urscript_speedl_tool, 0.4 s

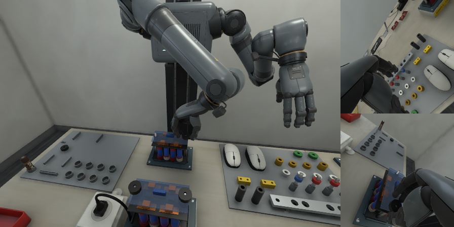R 46 333 406, 0 100 0, -91 0 41, 31, tips 17 23 124, 26 70 124, 6 71 125, -13 40 67. L 355 244 410, 28 96 10, 21 -16 96, 96, tips 17 13 122, 29 -106 123, 6 -107 125, -18 -107 121. Base. Camera 1190, -1 52 85, 100 2 0

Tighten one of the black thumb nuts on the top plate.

speedl(in_tool([0.000, 0.000, 0.000, 0.00, 0.00, -0.01]), a=5) # right
rq_move(201) # right
set_thumb([0.000, 0.017, 0.000]) # right
set_index([0.001, -0.008, 0.000]) # right
set_middle([0.000, -0.013, 0.000]) # right
set_ring([0.000, 0.000, 0.000]) # right
speedl(in_tool([0.000, 0.000, 0.000, 0.00, 0.00, 0.00]), a=5) # left
rq_move(0) # left
set_thumb([0.000, 0.000, 0.000]) # left
set_index([0.000, 0.000, 0.000]) # left
set_middle([0.000, 0.000, 0.000]) # left
set_ring([0.000, 0.000, 0.000]) # left
set_base([0.000, 0.000, 0.000])
